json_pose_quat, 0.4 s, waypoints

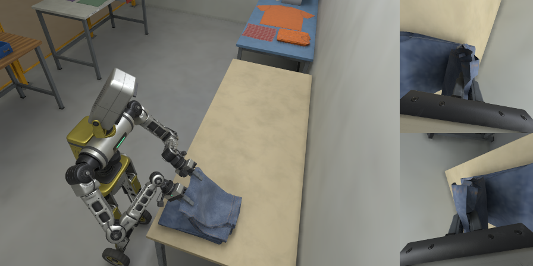R 493 -77 1019, 78 2 -62, -62 -2 -78, 13. L 490 75 1021, 78 2 -63, 63 2 78, 10. Base. Camera 704 -722 2205, -19 67 -72, 95 32 4
{"right": {"position": [0.493, -0.077, 1.019], "rotation": [0.308, -0.647, 0.628, -0.304], "gripper": 0.013}, "left": {"position": [0.490, 0.075, 1.021], "rotation": [0.303, 0.629, 0.646, 0.309], "gripper": 0.010}, "base": [0.000, 0.000, 0.000]}

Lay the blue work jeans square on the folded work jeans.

{"right": {"position": [0.416, -0.079, 0.929], "rotation": [0.383, -0.603, 0.589, -0.377], "gripper": 0.007}, "left": {"position": [0.414, 0.074, 0.931], "rotation": [0.377, 0.588, 0.604, 0.385], "gripper": 0.005}}
